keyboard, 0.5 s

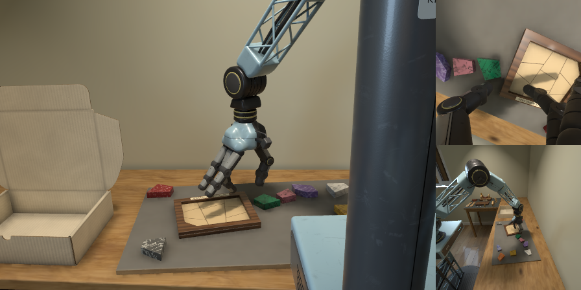R 54 461 1008, -2 100 -1, -89 -2 -46, 61, tips 0 -43 176, 30 125 157, 0 41 178, -30 116 165. Base. Camera 544, -2 33 94, 100 5 0

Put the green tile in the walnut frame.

> d28 f2 s2 e46 j1
